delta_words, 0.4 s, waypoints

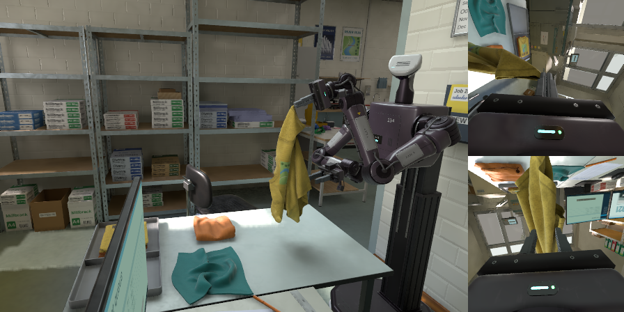R 352 401 1218, -89 17 -43, 44 0 -90, 38. L 248 78 1162, -91 38 -16, -37 -93 -7, 0. Base. Camera 662, 0 24 97, 100 -2 0

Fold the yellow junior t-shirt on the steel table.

R right 10 down 2 near 50 tipnear 1 cw 4 tipleft 1 L near 2 open 1 B500500500
